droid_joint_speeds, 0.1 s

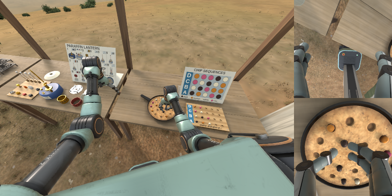R joints 17 4 81 4 -98 -67, 514 -268 74, 0 0 -100, 41 91 0, 19, tips 0 -19 145, 12 17 146, -12 17 146. L joints 48 -10 65 -8 -114 95, 628 151 267, 0 0 -100, 0 -100 0, 126, tips 0 75 145, 12 -74 147, -12 -74 147. Torso joints 859. Base. Camera 128 -18 793, 59 -14 -79, -23 -97 0

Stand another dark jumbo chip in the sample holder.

[0.00, -0.03, -0.16, -0.04, 0.16, -0.01, 0.85, 0.000, 0.000, 0.000, 0.000, 0.000, 0.000, 0.000, 0.000, 0.000, 0.00, 0.00, 0.00, 0.00, 0.00, 0.00, 0.00, 0.000, 0.000, 0.000, 0.000, 0.000, 0.000, 0.000, 0.000, 0.000, 0.000, 0.000, 0.000, 0.00]
